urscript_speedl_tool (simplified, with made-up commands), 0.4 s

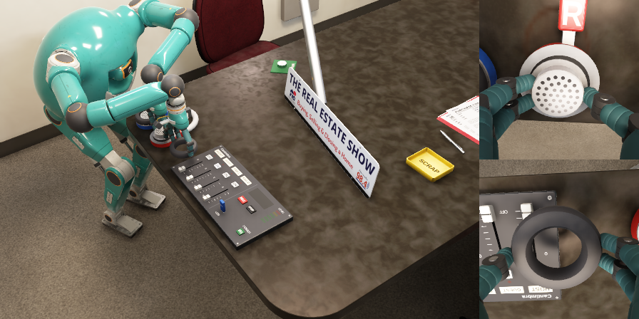R -248 1136 1362, 1 100 0, -55 0 84, 85, tips 0 -55 145, 12 47 146, -12 47 146. L -340 1177 1496, -1 100 0, 54 0 -84, 46, tips 0 31 145, 12 -31 146, -12 -32 146. Base. Camera 1215, -3 66 75, 100 5 0

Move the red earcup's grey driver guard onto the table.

right: speedl(in_tool([0.000, 0.000, 0.000, 0.00, 0.00, 0.00]), a=5)
right: rq_move(114)
right: set_thumb([0.000, 0.000, 0.000])
right: set_index([0.000, 0.000, 0.000])
right: set_middle([0.000, 0.000, 0.000])
left: speedl(in_tool([0.051, 0.005, -0.077, 0.00, 0.00, 0.00]), a=5)
left: rq_move(193)
left: set_thumb([0.000, -0.003, -0.001])
left: set_index([0.000, 0.005, -0.003])
left: set_middle([0.000, 0.005, -0.003])
set_base([0.000, 0.000, 0.000])
